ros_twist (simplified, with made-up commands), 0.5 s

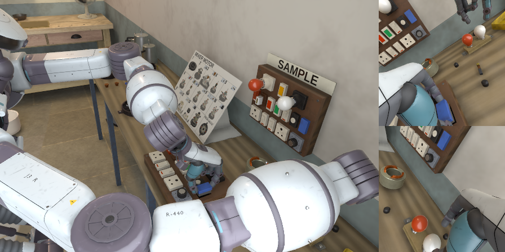R 869 -624 114, 0 1 -100, 87 50 1, 32, tips 21 21 153, 21 94 155, 9 54 93. L 649 -382 76, 1 0 -100, -100 -1 -1, 26, tips 21 -26 153, 23 -88 155, 9 -56 79. Camera 314 -902 686, 39 74 -54, 90 -44 4

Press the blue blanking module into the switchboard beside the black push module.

right_twist: {linear: {x: 0.000, y: 0.001, z: 0.000}, angular: {x: 0.00, y: 0.00, z: 0.00}}
right_gripper: {position: 0.032}
right_thumb: {thumb_x: 0.000, thumb_y: 0.000, thumb_z: 0.000}
right_index: {index_x: 0.000, index_y: 0.000, index_z: 0.000}
right_middle: {middle_x: 0.000, middle_y: 0.000, middle_z: 0.000}
left_twist: {linear: {x: 0.002, y: 0.001, z: -0.025}, angular: {x: 0.02, y: -0.02, z: 0.02}}
left_gripper: {position: 0.010}
left_thumb: {thumb_x: 0.000, thumb_y: 0.000, thumb_z: 0.000}
left_index: {index_x: 0.000, index_y: 0.000, index_z: 0.000}
left_middle: {middle_x: 0.000, middle_y: 0.000, middle_z: 0.000}
